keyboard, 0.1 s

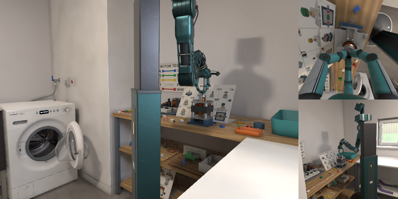R 365 72 1266, -1 100 4, -87 1 -49, 12, tips 0 -13 152, 13 8 152, -12 7 152. Base. Camera 296, 0 10 99, 100 0 0

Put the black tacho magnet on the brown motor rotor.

> f3 x12
